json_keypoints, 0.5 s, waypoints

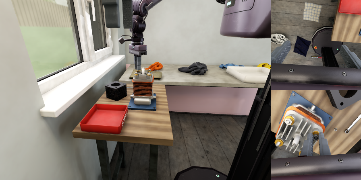R 464 -231 195, 0 0 -100, 60 -80 0, 12. L 434 227 399, 0 0 -100, 0 -100 0, 110. Base. Camera 369 512 383, 14 -91 -40, -99 -14 -2
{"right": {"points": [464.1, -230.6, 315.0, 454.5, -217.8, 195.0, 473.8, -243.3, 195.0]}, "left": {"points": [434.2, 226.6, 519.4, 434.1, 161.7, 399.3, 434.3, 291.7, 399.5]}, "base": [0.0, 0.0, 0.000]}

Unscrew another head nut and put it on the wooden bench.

{"right": {"points": [462.9, -231.0, 317.1, 452.9, -231.4, 197.1, 472.8, -230.2, 197.1]}, "left": {"points": [434.0, 226.9, 519.2, 434.0, 162.0, 399.1, 434.1, 292.0, 399.2]}, "base": [0.0, 0.0, -0.001]}
